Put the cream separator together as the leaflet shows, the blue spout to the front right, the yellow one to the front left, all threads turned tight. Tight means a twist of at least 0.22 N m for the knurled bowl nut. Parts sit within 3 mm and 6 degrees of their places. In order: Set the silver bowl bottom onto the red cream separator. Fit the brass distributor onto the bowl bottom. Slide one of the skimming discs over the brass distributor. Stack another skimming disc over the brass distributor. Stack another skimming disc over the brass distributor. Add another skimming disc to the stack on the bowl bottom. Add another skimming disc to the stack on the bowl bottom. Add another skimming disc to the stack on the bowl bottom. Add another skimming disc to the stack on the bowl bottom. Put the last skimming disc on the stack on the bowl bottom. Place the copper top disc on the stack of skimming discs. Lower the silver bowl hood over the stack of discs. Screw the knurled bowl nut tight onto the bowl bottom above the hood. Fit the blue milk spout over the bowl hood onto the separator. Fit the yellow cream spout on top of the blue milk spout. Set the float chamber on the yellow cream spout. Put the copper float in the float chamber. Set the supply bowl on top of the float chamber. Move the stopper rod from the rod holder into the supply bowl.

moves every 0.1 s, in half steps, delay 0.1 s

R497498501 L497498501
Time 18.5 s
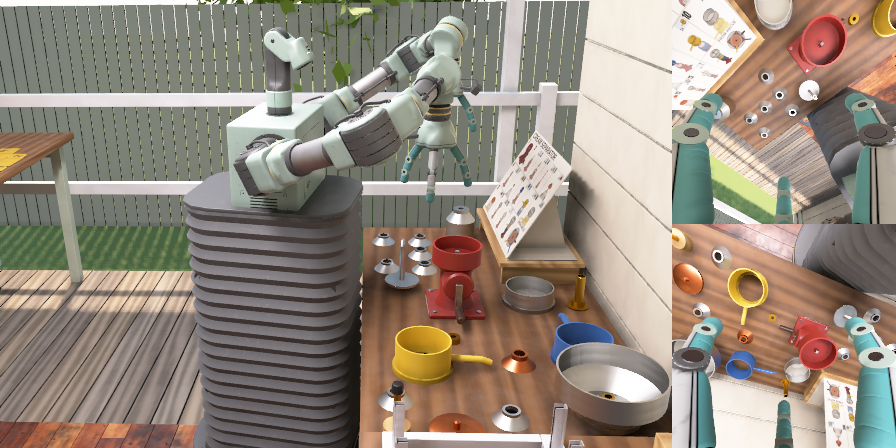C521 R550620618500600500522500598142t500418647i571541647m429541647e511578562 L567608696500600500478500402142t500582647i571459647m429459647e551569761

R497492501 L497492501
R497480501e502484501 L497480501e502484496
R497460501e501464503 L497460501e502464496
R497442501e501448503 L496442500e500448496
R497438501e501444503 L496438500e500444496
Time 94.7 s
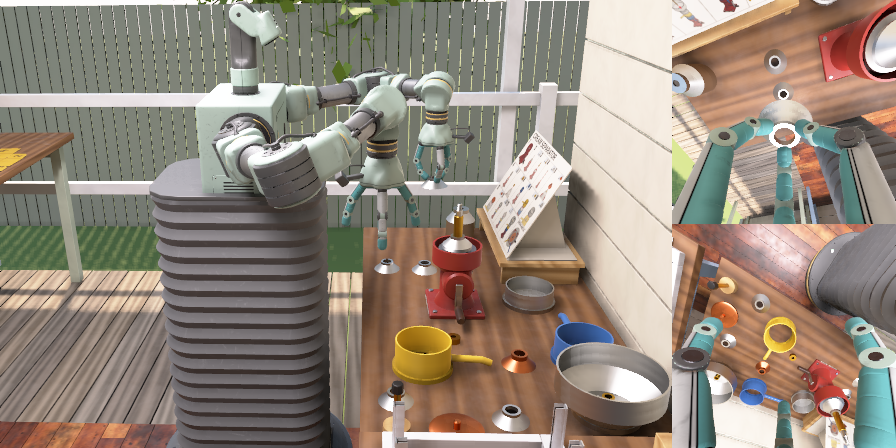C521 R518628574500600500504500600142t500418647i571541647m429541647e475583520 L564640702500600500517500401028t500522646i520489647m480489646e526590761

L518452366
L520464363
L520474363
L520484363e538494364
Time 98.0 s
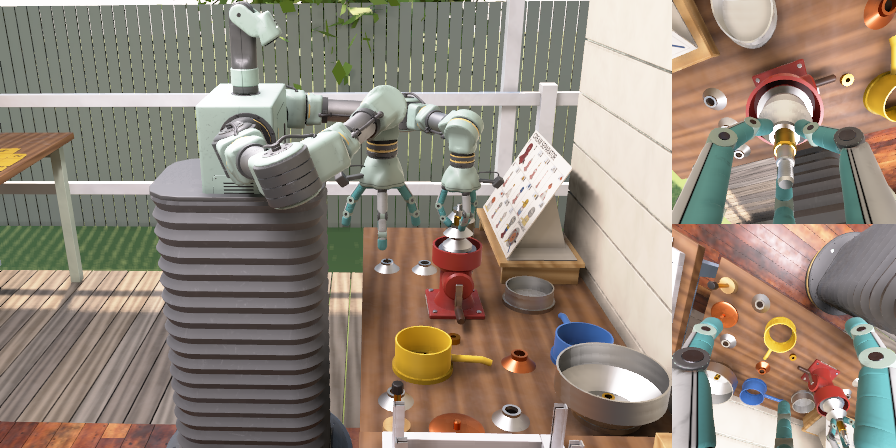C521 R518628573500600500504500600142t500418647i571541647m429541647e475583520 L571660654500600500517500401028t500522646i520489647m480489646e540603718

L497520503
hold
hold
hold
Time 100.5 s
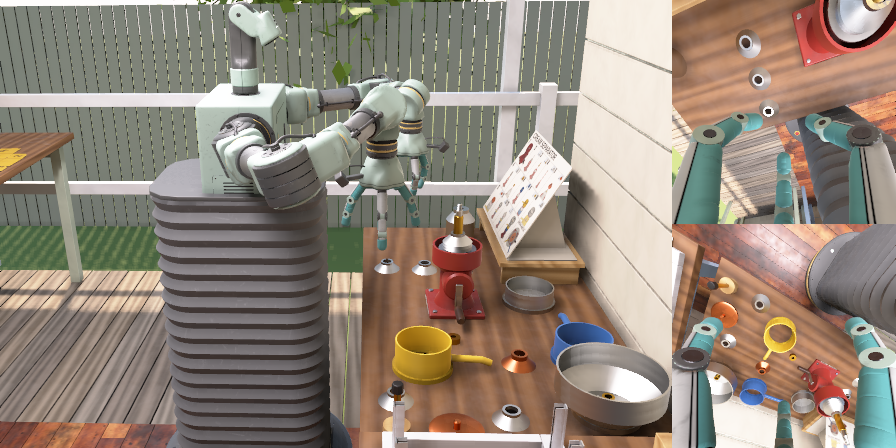C521 R518628573500600500504500600142t500418647i571541647m429541647e475583520 L542649698501600500517500401056t500536647i532482647m469482647e524599765

L450602572
L457614560
L464622550
L473626538
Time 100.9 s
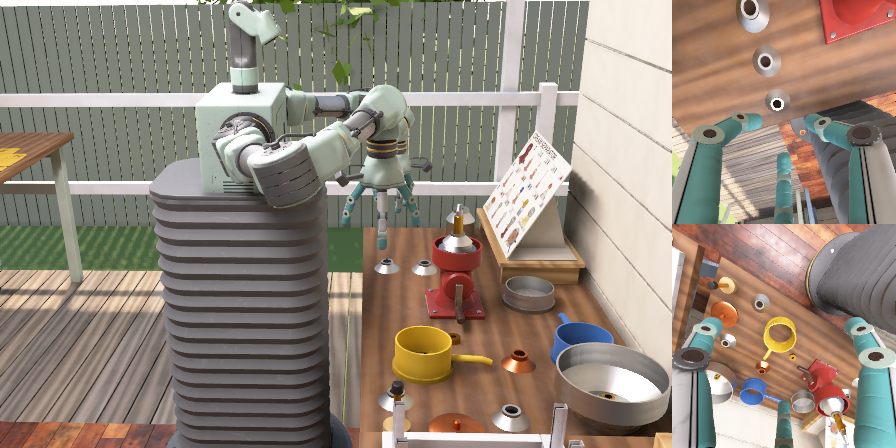C521 R518628574500600500504500600142t500418647i571541647m429541647e475583520 L535668709500600500517500401056t500536647i532482647m469482647e514611776

L479630530
L485630520
L489628515
L492608508
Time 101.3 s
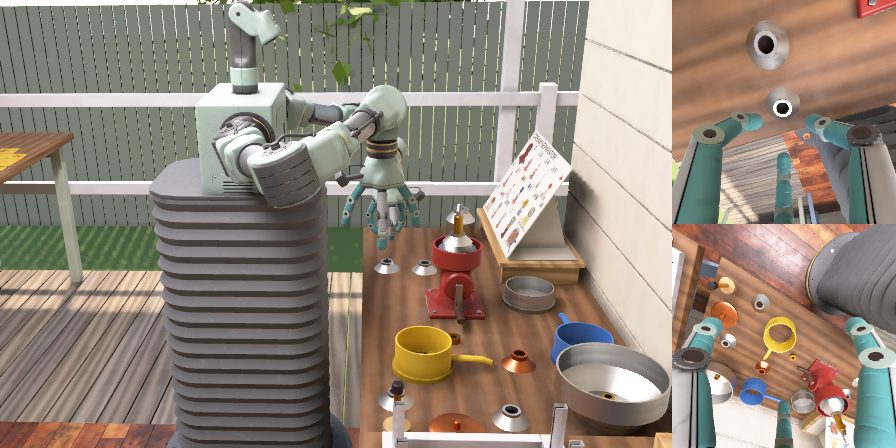C521 R518628574500600500504500600142t500418647i571541647m429541647e475583520 L532691713500600500517500401056t500536647i532482647m469482647e507622778

L496584505
L497548501
hold
hold
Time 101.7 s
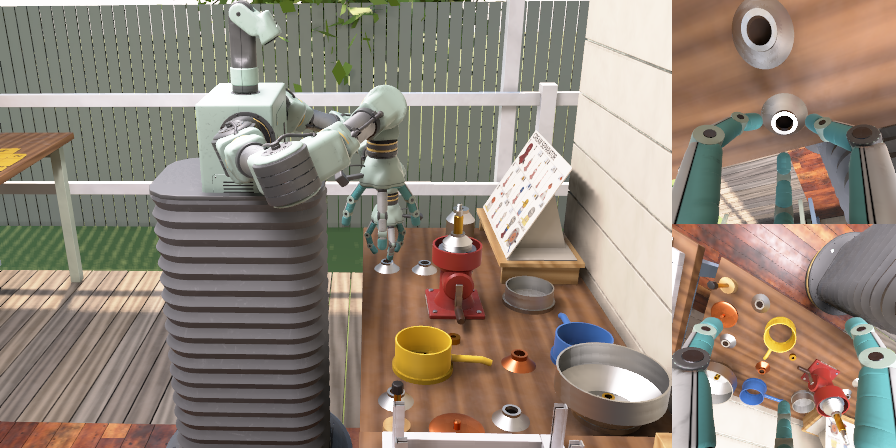C521 R518628574500600500504500600142t500418647i571541647m429541647e475583520 L531702713500600500517500401056t500536647i532482647m469482647e505628777

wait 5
L500498500
hold
hold
hold
L498512499t500496500i495502500m504503500
L500524500t500495500i495503500m505503500
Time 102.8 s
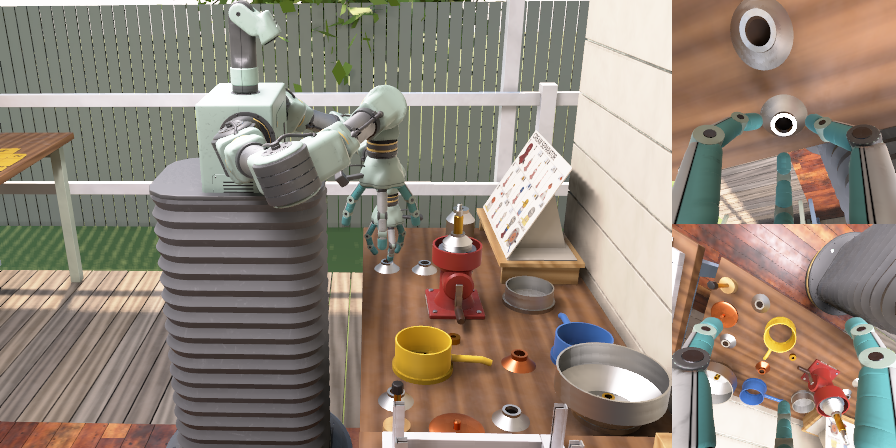C521 R518628574500600500504500600142t500418647i571541647m429541647e475583520 L532702713500600500517500401055t500535647i531482647m470482647e506628777

L497534501t500495500i495503500
L497534501t500495500i495503500m505503500
L497522501t500495500i495503500m505503500
Lt500495500i495503500m505503500
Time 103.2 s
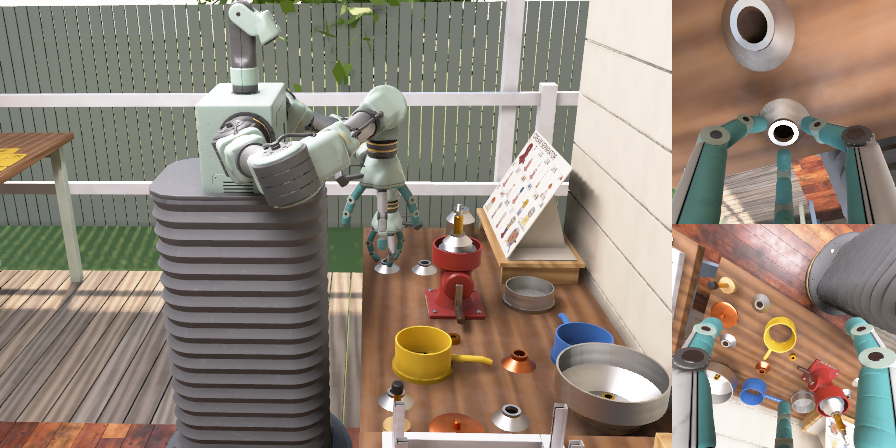C521 R518628574500600500504500600142t500418647i571541647m429541647e475583520 L532708713500600500517500401040t500529647i525486647m476486647e505631776

Lt500495500i495503500m505503500
L497498501t500495500i495503500m505503500
Lt500495500i495503500m505503500
Lt500498499i495502498m504502498
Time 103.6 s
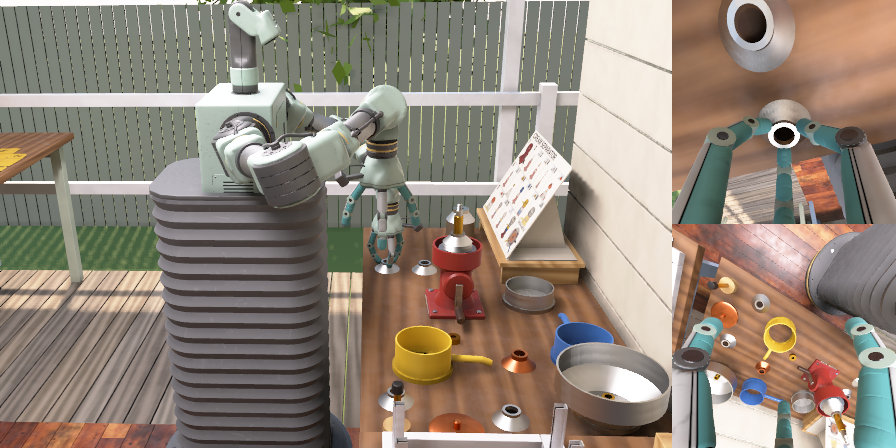C521 R518628574500600500504500600142t500418647i571541647m429541647e475583520 L532708713500600500517500401032t500524647i521488648m479488648e505631776

Lt500492496i488507494m512506494
Lt500487494i481511490m519510490
Li483510491m518509491
Lt500486494i481511490m520509490
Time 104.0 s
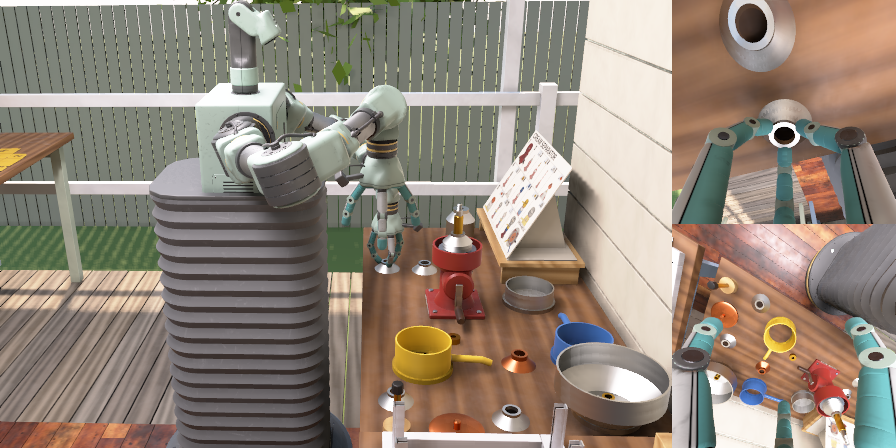C521 R518628574500600500504500600142t500418647i571541647m429541647e475583520 L532708713500600500517500401029t500523646i520489647m480490647e505631776

Lt500485493m520509489
Li481511489
L497492501t500486494
L497474501
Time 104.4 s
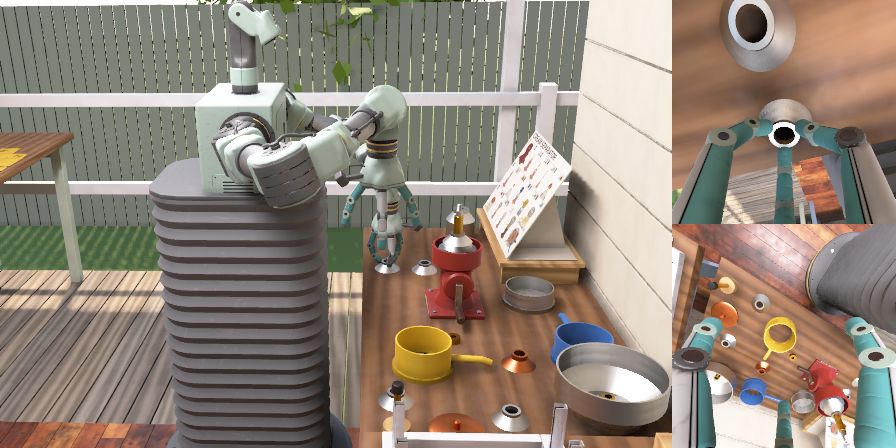C521 R518628574500600500504500600142t500418647i571541647m429541647e475583520 L532708713500600500517500401029t500523646i519489646m480490646e505631776

L500446500
L501412498
L502386494
L504372491
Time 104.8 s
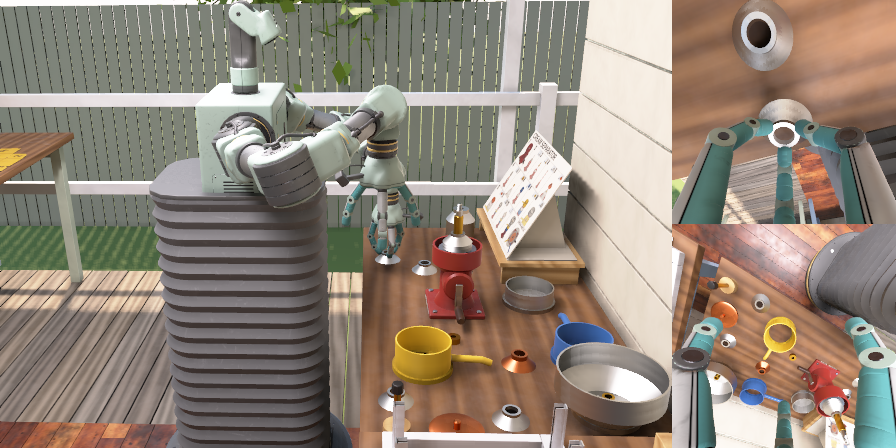C521 R518628574500600500504500600142t500418647i571541647m429541647e475583520 L532696713500600500517500401028t500522646i519489646m480490646e507625778

L508366486
L512366481
L515366476
L520368467
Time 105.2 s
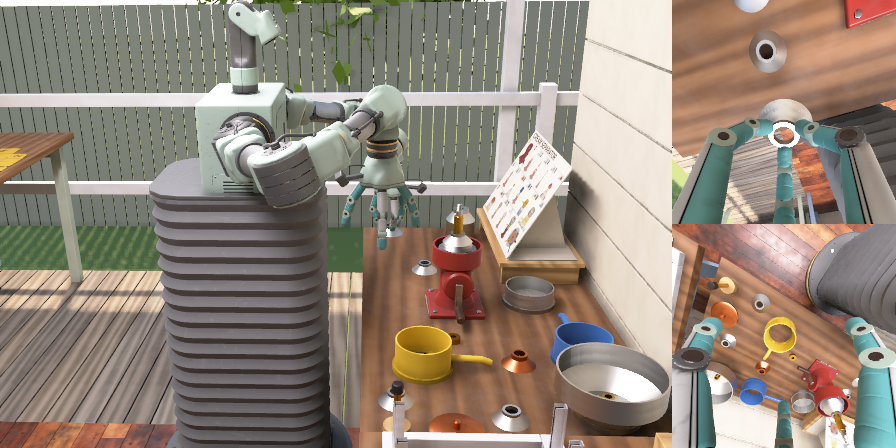C521 R518628574500600500504500600142t500418647i571541647m429541647e475583520 L534674710501600500517500401028t500522646i519489646m480490646e512613777

L524374458
L533378449
L539386440
L545394430i482512490m520508490
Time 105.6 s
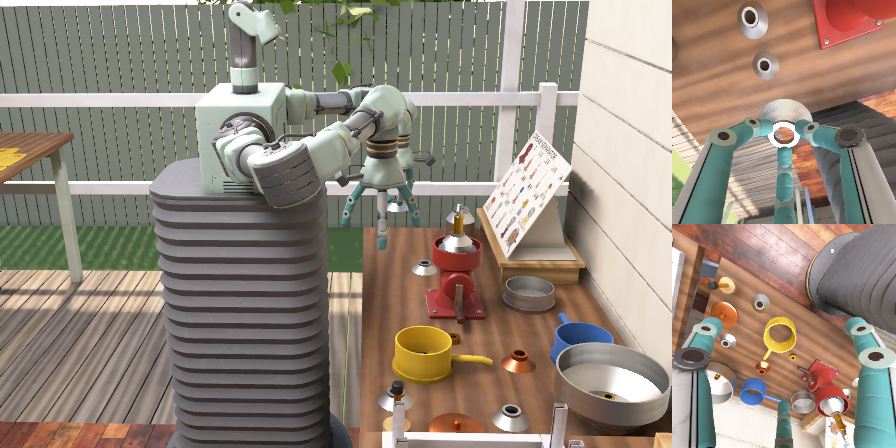C521 R518628574500600500504500600142t500418647i571541647m429541647e475583520 L539653702500600500517500401028t500522646i519489646m480490646e521601769

L552406420e561448413
L557418411e558452405
L562432405
L565446399500500500500
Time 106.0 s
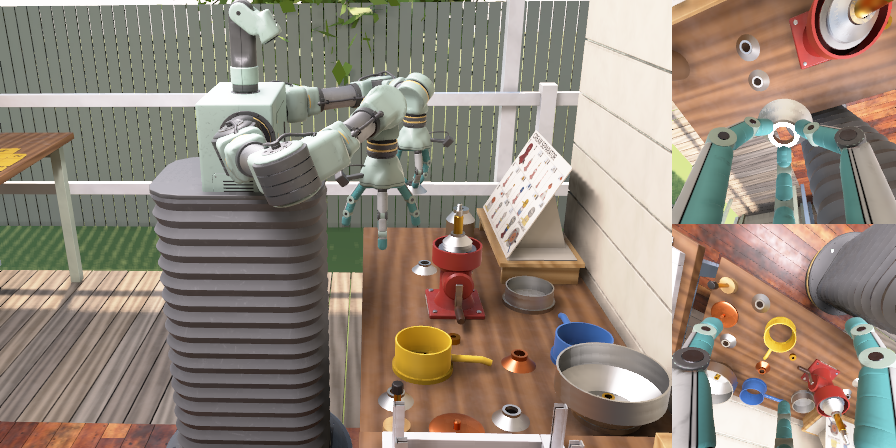C521 R518628574500600500504500600142t500418647i571541647m429541647e475582519 L549638687500600500517500401028t500522646i520489646m481489646e531592754

L568458396
L570468393
L572480392
L570492393
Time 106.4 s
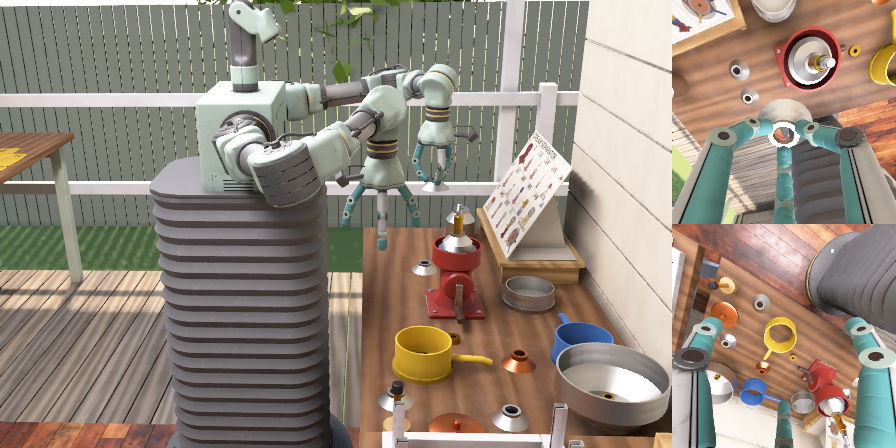C521 R518628573500600500504500600142t500418647i571541647m429541647e475582519 L561633669499600500517500401028t500522646i520489646m481489646e537585734

L562504407
L546516428
L530520456
hold
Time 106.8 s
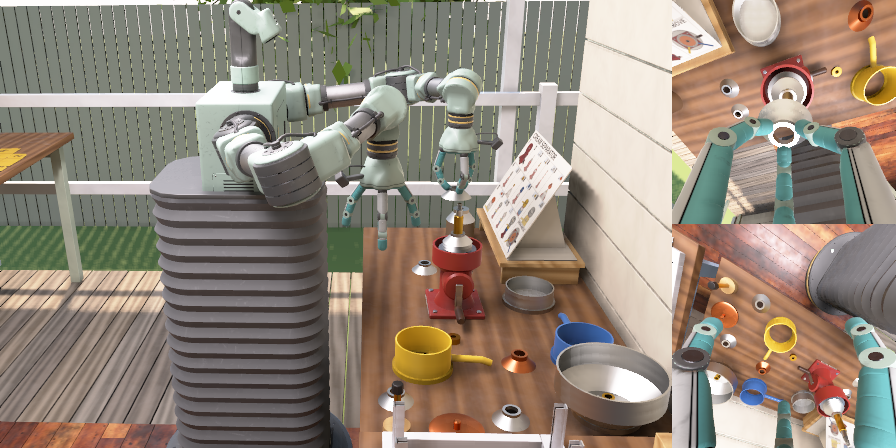C521 R518628573500600500504500600142t500418647i571541647m429541647e475582519 L570635655499600501517501401028t500522646i520489646m481489646e540585717

hold
hold
L497498503
hold
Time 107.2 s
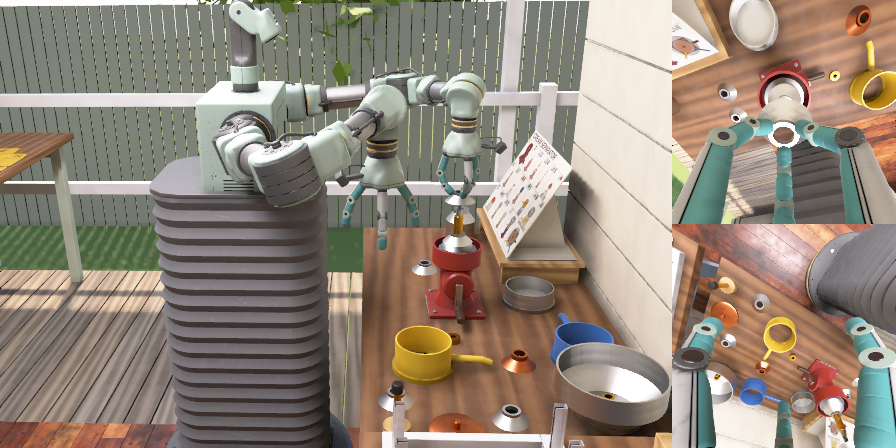C521 R518628574500600500504500600142t500418647i571541647m429541647e475582519 L571636654500600500517500401028t500522646i520489646m481489646e540585717

L497498501
hold
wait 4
L496496505
hold
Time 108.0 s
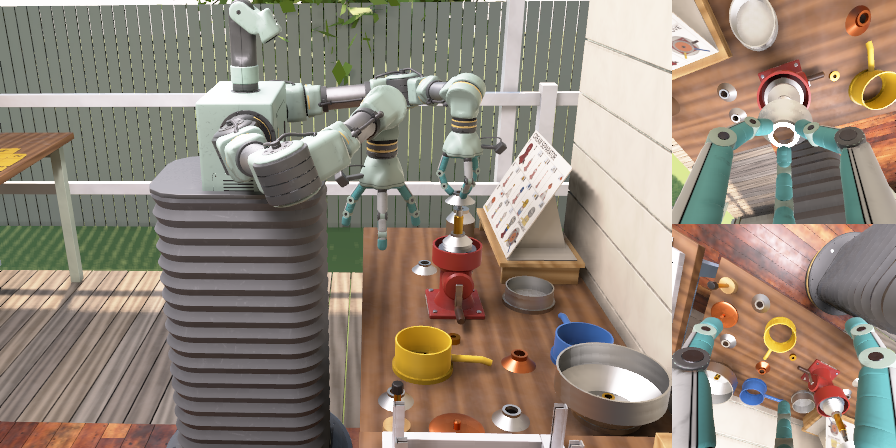C521 R518628573500600500504500600142t500418647i571541647m429541647e475582519 L571636654500600500516500401028t500522646i520489646m481489646e540586717

hold
hold
L497518503
L497540503
L497558503i481511490
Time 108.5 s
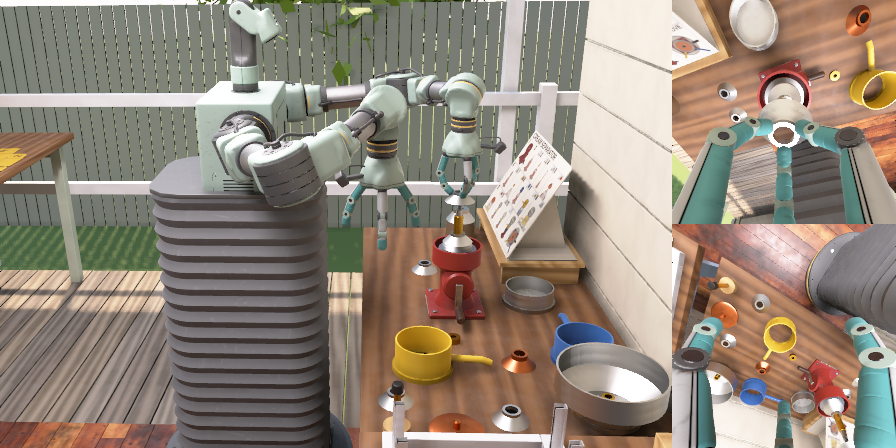C521 R518628573500600500504500600142t500418647i571541647m429541647e475582519 L571637654500600500517500401028t500522646i520489646m481489646e540587717

L497562503
L497554503
L497544503
L497540501
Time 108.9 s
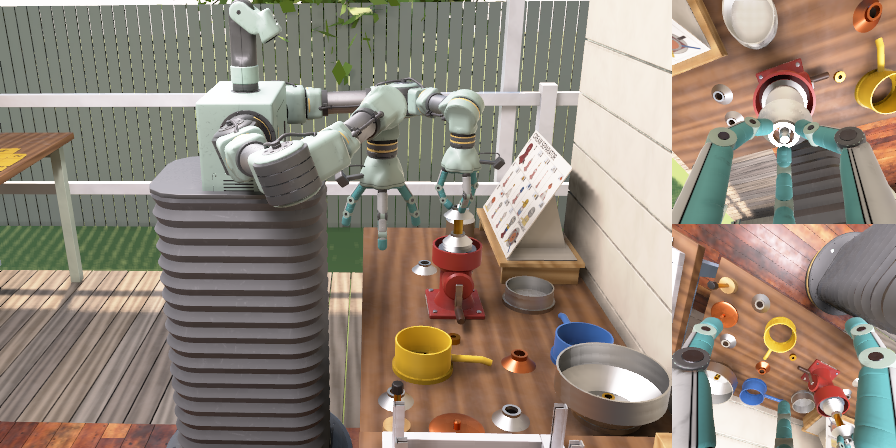C521 R518628573500600500504500600142t500418647i571541647m429541647e475582519 L571647654500600500517500401028t500522646i520489646m481489646e540594718

L497546501
L497556501
L497562503
L498546504
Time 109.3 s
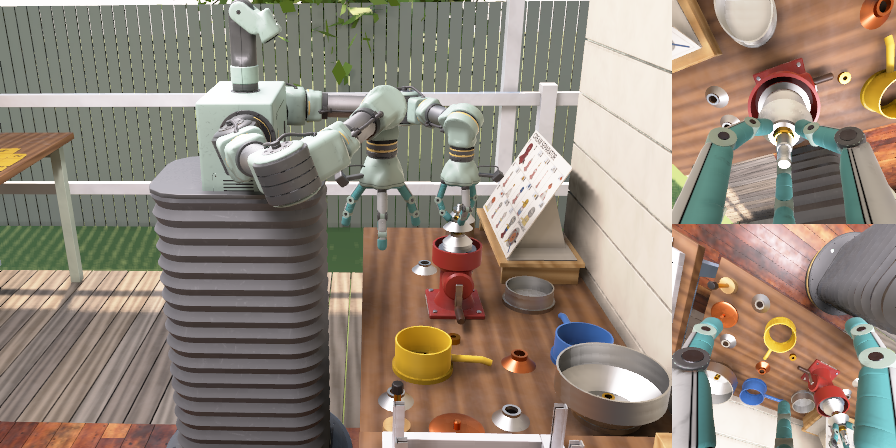C521 R518628573500600500504500600142t500418647i571541647m429541647e475582519 L571656654500600500517500401028t500522646i520489647m481489646e540600718

hold
hold
hold
L497498503t500490496i485508493m515507493
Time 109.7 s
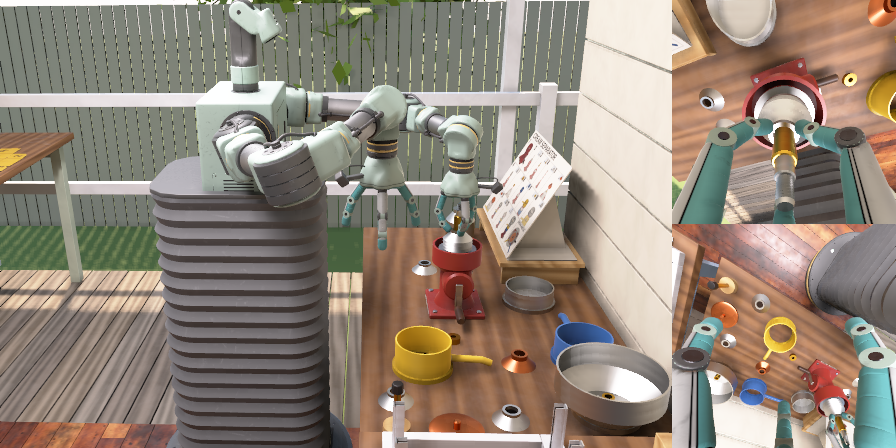C521 R518628573500600500504500600142t500418647i571541647m429541647e475582519 L571661654500600500517500401028t500522646i520489646m481489646e540602718

L497496503t500496499i495503498m505502498
Lt500501500i501500500m499500500
L497490503t500502500i502499500m498499500
L497470503t500503500i503498500m497498500
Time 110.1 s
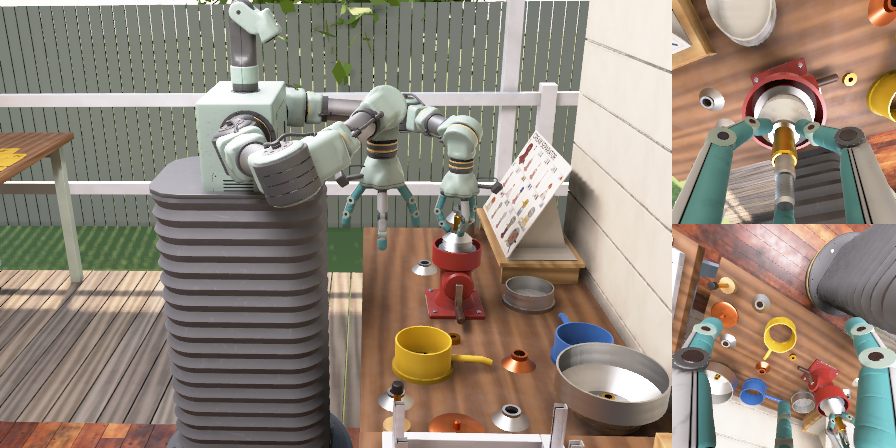C521 R518628573500600500504500600142t500418647i571541647m429541647e475582519 L571661654500600500517500401031t500524646i521489647m480489647e540602718

L497442501t500504500i503498500m497498500e502470496
L499410502t500511500i509494500m490494500e503448493
L498392504t500509500e501434494
L494396519e498432510
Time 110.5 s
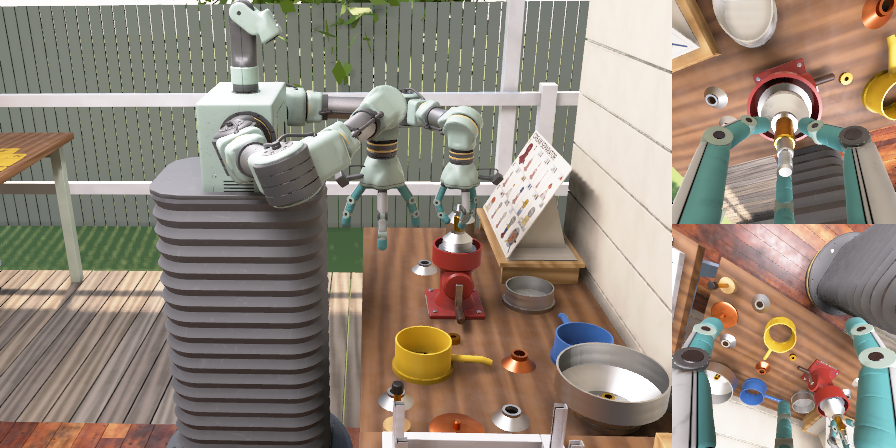C521 R518628573500600500504500600142t500418647i571541647m429541647e475582520 L571651654500600500517500401045t500532646i527485647m474485647e540594718

L489416541t500502500e496446529
L480446576t500501500e491468566
L474470606e484486598
L470496626e478508619
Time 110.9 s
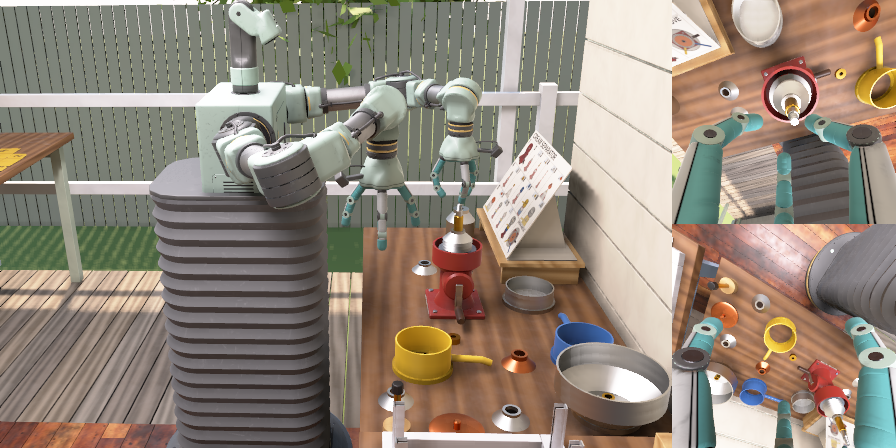C521 R518628573500600500504500600142t500418647i571541647m429541647e475583520 L569638662500600500517500401055t500536646i531482647m469482647e539587728

L469512633
L469530628
L470550622
L472568612
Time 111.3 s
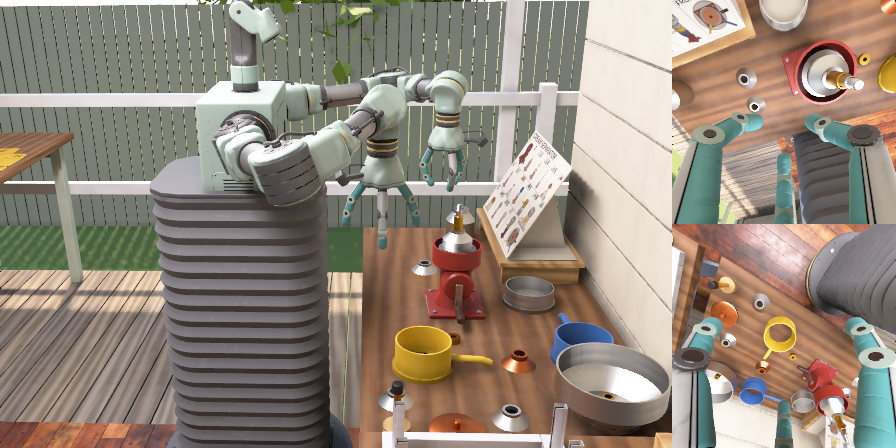C521 R518628574500600500504500600142t500418647i571541647m429541647e475582519 L565640684500600500517500401055t500536646i531482647m469482647e533591749

L474584602
L478600588
L481610575
L486620559
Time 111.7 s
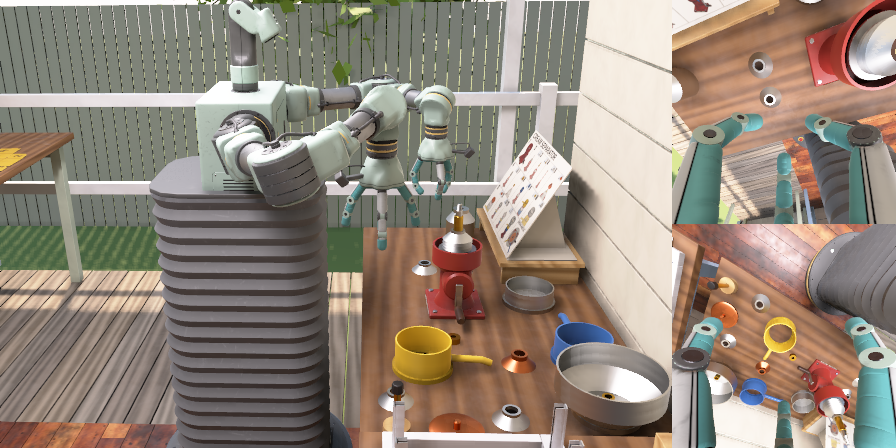C521 R518628573500600500504500600142t500418647i571541647m429541647e475582519 L561655700500600500516500401055t500536646i531482647m469482647e525600763

L489624547
L490628535
L491630527e476584505
L492630518
